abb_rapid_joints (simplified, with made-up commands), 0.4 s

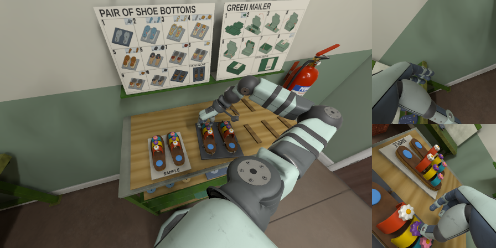R joints 69 103 120 118 63 -28 -117, 346 -383 977, 1 -1 -100, 60 80 0, 17, tips 12 19 104, 13 61 105, 5 37 63, -8 34 56. L joints 157 -10 -54 118 -50 -13 -13, 446 359 1106, 0 0 -100, -100 0 0, 81, tips 13 10 103, 18 -89 104, 3 -89 105, -11 -90 102. Torso joints 724. Base. Head -41 49. Camera 107 -49 1454, 49 -43 -76, -66 -75 0
T_ROB_R: MoveAbsJ [69.5,102.7,119.7,117.8,63.0,-28.0,-116.7], v10, fine, tool0;
T_ROB_R: g_MoveTo 17.1;
T_ROB_R: Set_thumb [12.2,19.0,103.9];
T_ROB_R: Set_index [13.0,60.8,105.0];
T_ROB_R: Set_middle [5.3,36.5,62.5];
T_ROB_R: Set_ring [-8.1,33.8,55.7];
T_ROB_L: MoveAbsJ [157.2,-9.7,-53.8,117.9,-50.2,-13.4,-13.3], v10, fine, tool0;
T_ROB_L: g_MoveTo 80.6;
T_ROB_L: Set_thumb [12.6,10.3,103.3];
T_ROB_L: Set_index [17.8,-89.0,104.3];
T_ROB_L: Set_middle [3.4,-89.5,105.3];
T_ROB_L: Set_ring [-10.6,-90.1,102.1];
Set_torso [723.9];
Set_base [0.0,0.0,0.0];
Set_head [-41.2,49.2];

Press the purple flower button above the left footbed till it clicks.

T_ROB_R: MoveAbsJ [70.6,102.9,120.5,118.7,64.5,-28.4,-115.9], v20, fine, tool0;
T_ROB_R: g_MoveTo 19.0;
T_ROB_R: Set_thumb [13.1,17.1,105.0];
T_ROB_R: Set_index [12.9,60.9,105.0];
T_ROB_R: Set_middle [5.0,36.5,63.3];
T_ROB_R: Set_ring [-7.9,33.8,56.0];
T_ROB_L: MoveAbsJ [157.4,-9.7,-53.9,117.8,-50.3,-13.7,-13.2], v10, fine, tool0;
Set_torso [722.9];
